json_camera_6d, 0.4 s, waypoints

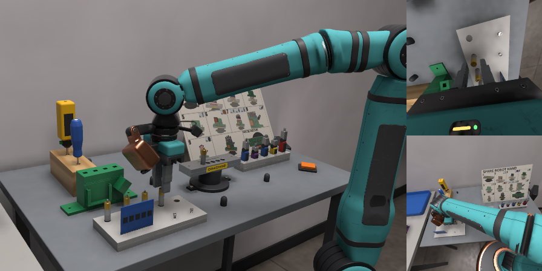R -102 121 956, -7 96 29, 63 27 -73, 28. Camera 474, 7 -96 -29
{"arm": {"position": [-0.102, 0.121, 0.956], "rotation": [0.776, -0.129, 0.618, 0.627, 0.267, -0.732], "gripper": 0.028}}

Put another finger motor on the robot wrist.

{"arm": {"position": [-0.103, 0.135, 0.961], "rotation": [0.776, -0.129, 0.618, 0.627, 0.267, -0.732], "gripper": 0.028}}
